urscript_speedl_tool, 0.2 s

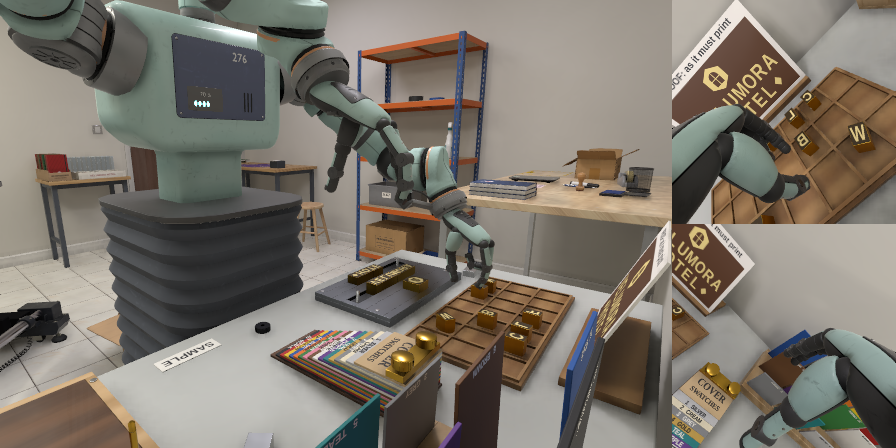R 32 53 414, 0 100 0, 76 0 -65, 81, tips 13 -10 103, 18 89 104, 3 90 105. L 217 230 597, -6 100 -5, -74 -1 68, 17, tips 12 -18 104, 12 -60 105, 5 -36 63. Base. Camera 303, 0 22 98, 100 0 0

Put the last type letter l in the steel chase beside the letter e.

speedl(in_tool([0.000, 0.000, 0.000, 0.00, 0.00, 0.00]), a=5) # right
rq_move(0) # right
set_thumb([0.000, 0.000, 0.000]) # right
set_index([0.000, 0.000, 0.000]) # right
set_middle([0.000, 0.000, 0.000]) # right
speedl(in_tool([0.046, -0.208, 0.002, 0.01, -0.15, 0.00]), a=5) # left
rq_move(200) # left
set_thumb([0.000, 0.000, 0.000]) # left
set_index([0.000, 0.000, 0.000]) # left
set_middle([0.000, 0.000, 0.000]) # left
set_base([0.000, 0.000, 0.00])
